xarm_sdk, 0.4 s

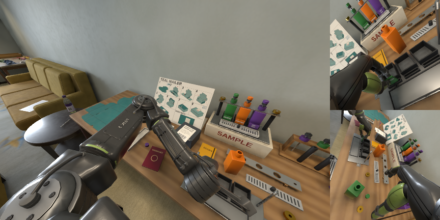R 392 -401 240, 0 0 -100, 47 88 0, 96, tips 15 -12 123, 23 106 124, 6 106 125, -10 40 66, -21 39 60. L 362 25 69, 8 0 -100, -100 1 -8, 0, tips 15 -39 124, 24 -53 125, 6 -53 125, -10 -42 56, -22 -41 51. Base. Head 34 35. Camera 95 47 543, 68 46 -57, 56 -83 0
right.set_servo_cartesian([392.1, -400.5, 240.4, 179.8, -0.1, 152.0])
right.set_gripper_position(850)
right.move_thumb(15.1, -12.3, 123.0)
right.move_index(23.3, 105.6, 124.3)
right.move_middle(6.1, 106.3, 125.3)
right.move_ring(-9.6, 40.0, 66.0)
right.move_little(-20.9, 39.0, 59.7)
left.set_servo_cartesian([362.3, 25.0, 68.8, -175.2, -0.2, -90.6])
left.set_gripper_position(0)
left.move_thumb(15.3, -38.7, 124.0)
left.move_index(23.7, -53.0, 125.1)
left.move_middle(5.9, -52.5, 125.3)
left.move_ring(-10.3, -41.8, 56.0)
left.move_little(-21.8, -41.3, 51.1)
base.move(0.0, 0.0, 0.0)
head.move(33.7, 34.5)

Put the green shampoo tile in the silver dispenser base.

right.set_servo_cartesian([392.3, -400.3, 240.4, 179.8, -0.1, 152.0])
right.move_thumb(14.9, -12.0, 123.1)
right.move_index(22.6, 105.6, 124.3)
right.move_middle(5.4, 106.3, 125.3)
right.move_ring(-9.7, 40.1, 65.9)
right.move_little(-21.0, 38.7, 60.2)
left.set_servo_cartesian([364.0, 24.0, 65.9, -175.7, -0.4, -91.1])
left.set_gripper_position(5)
left.move_thumb(17.1, -52.5, 118.5)
left.move_index(22.4, -46.2, 122.9)
left.move_middle(5.1, -44.7, 121.4)
left.move_ring(-10.1, -41.7, 56.5)
left.move_little(-21.4, -41.3, 50.9)
